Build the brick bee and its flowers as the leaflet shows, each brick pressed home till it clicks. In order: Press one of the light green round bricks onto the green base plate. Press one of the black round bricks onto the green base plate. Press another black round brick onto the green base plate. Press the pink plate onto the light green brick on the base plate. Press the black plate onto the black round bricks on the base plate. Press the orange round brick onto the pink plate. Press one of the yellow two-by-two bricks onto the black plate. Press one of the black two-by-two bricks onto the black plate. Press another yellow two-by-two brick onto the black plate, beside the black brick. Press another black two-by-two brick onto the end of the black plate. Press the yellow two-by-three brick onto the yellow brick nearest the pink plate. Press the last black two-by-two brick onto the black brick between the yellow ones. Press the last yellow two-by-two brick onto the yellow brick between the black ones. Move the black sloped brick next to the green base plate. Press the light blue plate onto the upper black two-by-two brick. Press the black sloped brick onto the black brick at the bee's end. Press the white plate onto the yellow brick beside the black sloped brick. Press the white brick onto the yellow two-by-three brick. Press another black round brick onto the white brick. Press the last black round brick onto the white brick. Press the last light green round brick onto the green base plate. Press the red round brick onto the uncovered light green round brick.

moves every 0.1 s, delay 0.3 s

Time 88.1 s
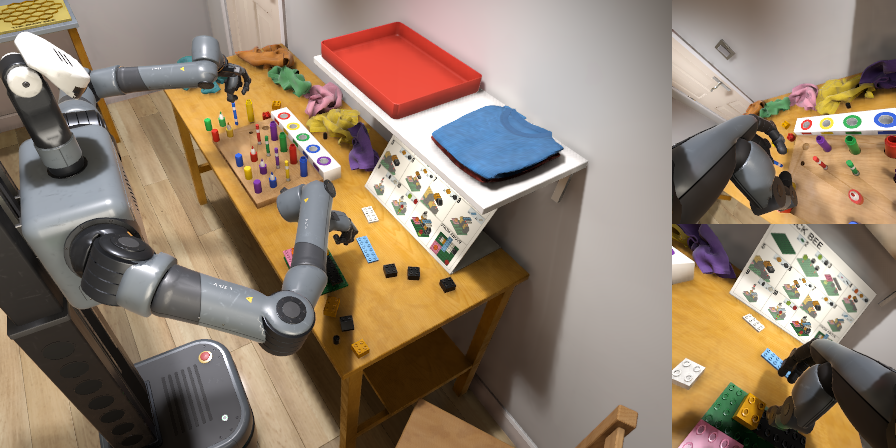C546 R503734462501600500592500540044t517516623i526577624m506577624r487540567e476675362 L422696581500600500468500405013t517474607i526433609m506456575r487460567e325664537

R549505489500516499500
R548506490500518499500
R547507490500518499500
R543510491500517499500
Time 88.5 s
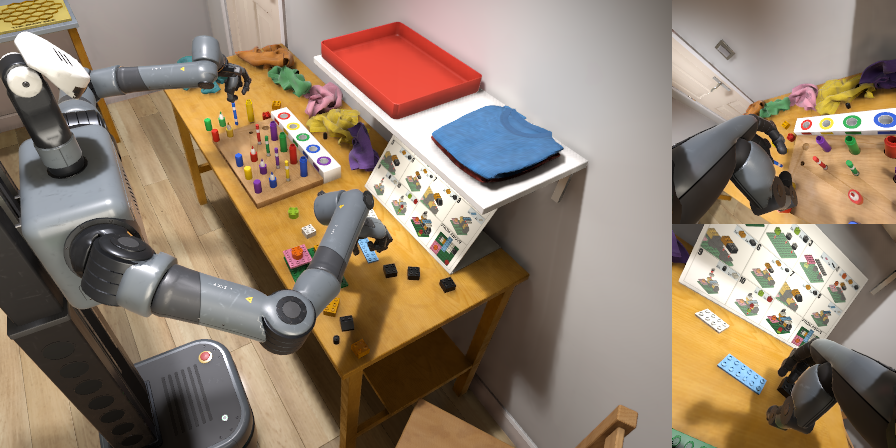C546 R523735457500600499596500529044t517516623i526577624m506577624r487541567e476675364 L422696581500600500468500405013t517474607i526433609m506456575r487460567e325664537

R539511492500515499500
R528512494500510499500
R517511496500506499500
R508508498500503499500
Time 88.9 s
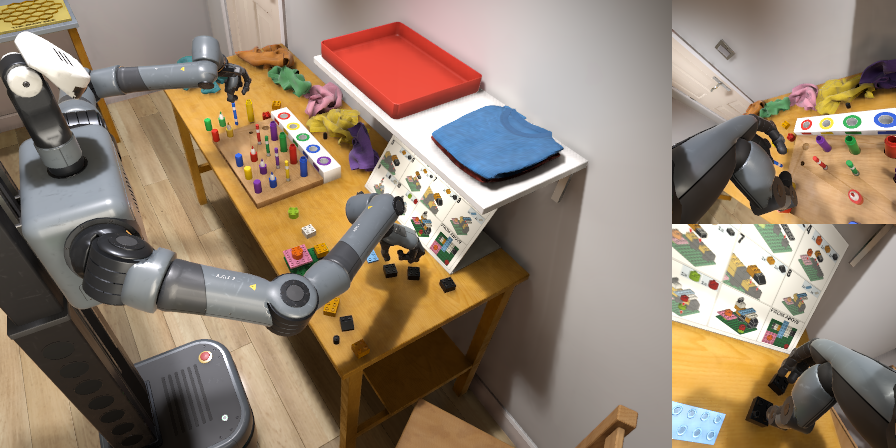C546 R545739452500600499600500500044t517516623i526577624m506577624r487541567e477675376 L422697581500600500468500405013t517474607i526433609m506456575r487460567e325664537

hold
hold
hold
hold
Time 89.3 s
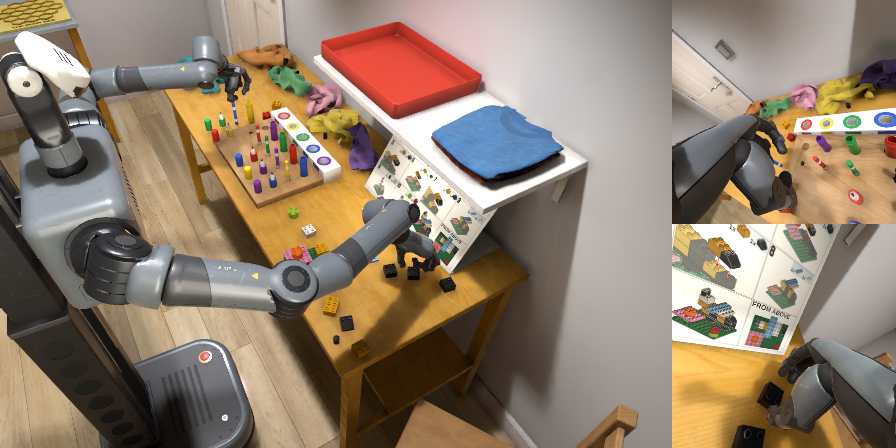C546 R551743451500600499600500492044t517516623i526577624m506577624r487541567e476675381 L422697581500600500468500405013t517474607i526433609m506456575r487460567e325664537

R499507500500501500500
R499513500
R499516500
R500514500
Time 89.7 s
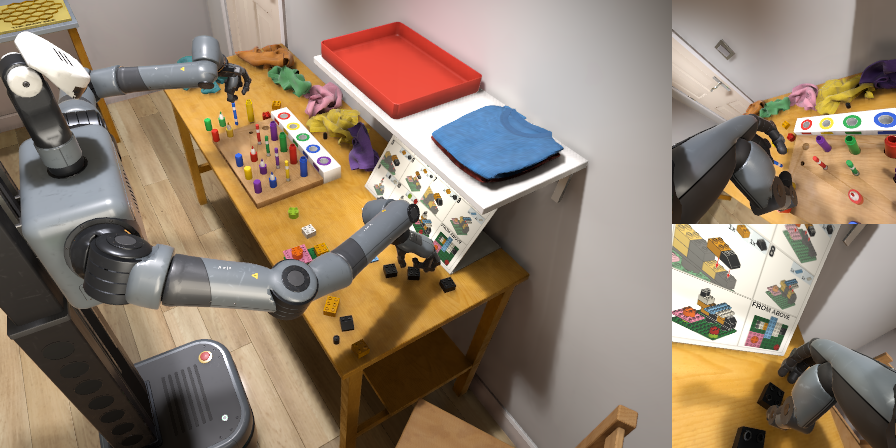C546 R551744451500600499600499492044t517516623i526577624m506577624r487541567e476676381 L422697581500600500468500405013t517474607i526433609m506456575r487460567e325664537

R500508499500500499500
R500503500
hold
hold
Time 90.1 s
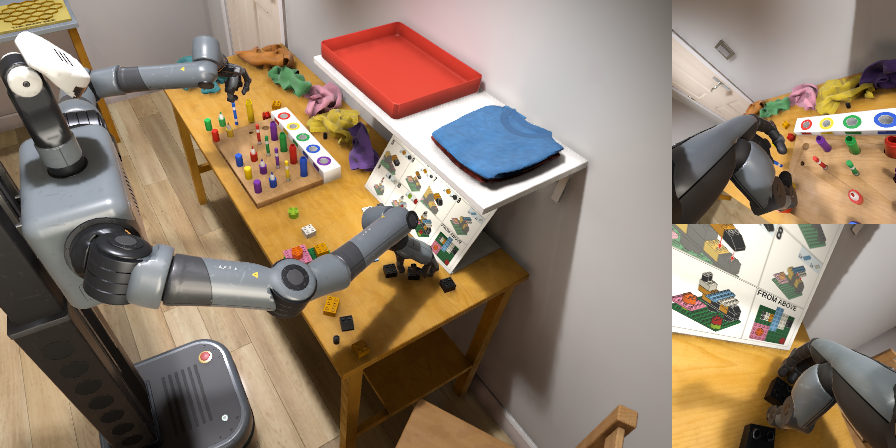C546 R551750451501600499600499491044t517516623i526577624m506577624r487541567e475678383 L422697581500600500468500405013t517474607i526433609m506456575r487460567e325664537

hold
R500500500t500506500i500495500m500495500
Rt500511500i499489500m500489500
Rt500503500i500499500m500499500
Rt501512498i500495499m500495499r500500498
R500499500t500503500m500498500r500499500
